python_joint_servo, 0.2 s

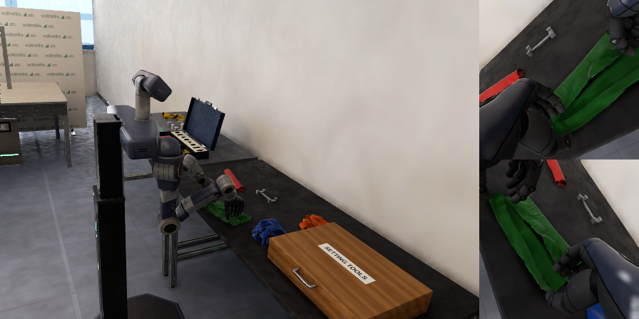R joints -56 17 63 117 13 -100 -45, 415 -122 903, 0 0 -100, 75 66 0, 29, tips 15 24 125, 21 68 125, 4 68 125, -13 68 121, -28 70 109. L joints 29 32 -88 122 -2 -108 68, 370 46 909, -1 0 -100, -99 -10 1, 32, tips 15 -22 124, 21 -69 125, 4 -70 125, -12 -70 122, -28 -72 109. Torso joints 598. Base. Camera -312 -1577 1799, 43 83 -35, 90 -43 8
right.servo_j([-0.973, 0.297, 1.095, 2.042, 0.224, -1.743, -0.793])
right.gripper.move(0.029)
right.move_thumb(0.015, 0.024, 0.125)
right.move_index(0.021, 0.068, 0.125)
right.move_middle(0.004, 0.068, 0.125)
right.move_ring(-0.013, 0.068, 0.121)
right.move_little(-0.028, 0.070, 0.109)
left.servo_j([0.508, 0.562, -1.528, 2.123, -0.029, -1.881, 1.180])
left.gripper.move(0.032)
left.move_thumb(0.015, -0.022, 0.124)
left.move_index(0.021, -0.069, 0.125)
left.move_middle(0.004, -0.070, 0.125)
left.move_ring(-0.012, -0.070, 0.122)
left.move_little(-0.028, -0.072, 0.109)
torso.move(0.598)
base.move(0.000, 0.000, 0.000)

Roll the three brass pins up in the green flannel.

right.servo_j([-0.983, 0.282, 1.104, 2.048, 0.229, -1.725, -0.775])
right.gripper.move(0.021)
right.move_thumb(0.016, 0.033, 0.123)
right.move_index(0.021, 0.064, 0.125)
right.move_middle(0.004, 0.066, 0.125)
left.servo_j([0.504, 0.555, -1.522, 2.116, -0.056, -1.902, 1.206])
left.gripper.move(0.026)
left.move_thumb(0.015, -0.025, 0.124)
left.move_index(0.021, -0.067, 0.125)
left.move_middle(0.004, -0.068, 0.125)
